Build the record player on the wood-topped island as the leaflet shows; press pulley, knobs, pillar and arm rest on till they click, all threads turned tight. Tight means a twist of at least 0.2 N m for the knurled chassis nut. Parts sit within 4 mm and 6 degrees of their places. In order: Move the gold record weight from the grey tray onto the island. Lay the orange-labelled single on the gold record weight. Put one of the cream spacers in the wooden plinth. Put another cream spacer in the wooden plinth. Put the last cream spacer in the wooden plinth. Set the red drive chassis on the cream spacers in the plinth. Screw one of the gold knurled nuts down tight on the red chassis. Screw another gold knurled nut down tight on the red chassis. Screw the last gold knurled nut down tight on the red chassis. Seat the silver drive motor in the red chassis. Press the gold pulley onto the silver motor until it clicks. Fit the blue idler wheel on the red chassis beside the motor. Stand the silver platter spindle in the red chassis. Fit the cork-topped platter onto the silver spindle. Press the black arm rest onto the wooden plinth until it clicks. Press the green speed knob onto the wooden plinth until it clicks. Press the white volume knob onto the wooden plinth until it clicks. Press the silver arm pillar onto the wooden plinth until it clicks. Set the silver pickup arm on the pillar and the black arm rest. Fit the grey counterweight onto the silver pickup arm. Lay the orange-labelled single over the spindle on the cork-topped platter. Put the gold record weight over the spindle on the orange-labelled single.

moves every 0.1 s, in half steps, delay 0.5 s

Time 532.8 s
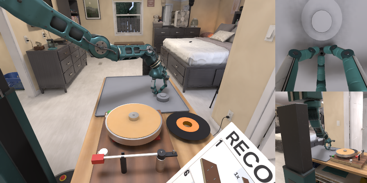C528 R528600439500600500401500513014t500486652i513508652m486508652e457529405

R498464379499546503500
R497464374499548503500
R496462372498550501500
R496464372498548501500
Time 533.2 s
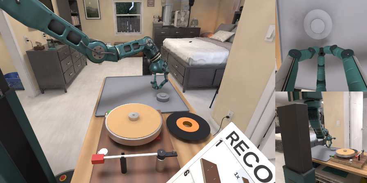C528 R528590434500600500402500520014t500486652i513508652m486508652e455534402

R497464374498548501500
R498466371498550501500
R498470371498550501500
R498474371498550501500
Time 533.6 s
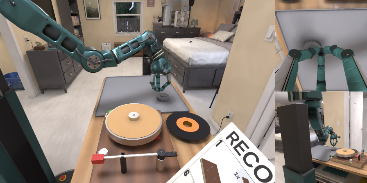C528 R527582410500600501413500548013t500487652i513508652m486508652e453540392

R497480370498550501500
R497486370498550501500
R497488370498550501500t500506497i492496496m509495495
R497488370498550501500i492496496
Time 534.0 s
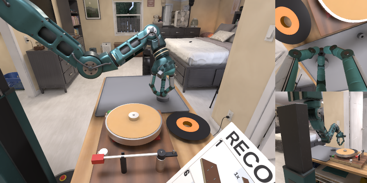C528 R526575385501600501434500575013t500487652i513508652m486508652e455542381

R497488370500548500500i491496496
R496488372500548500500
R496490382498544501500
R496494397498540501500
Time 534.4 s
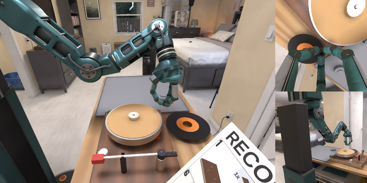C528 R525570358500600501465500594013t500487652i513508652m486508652e458540370

R498504425498530501500
R498512451499520498500
R500512476499510498500
R501506490
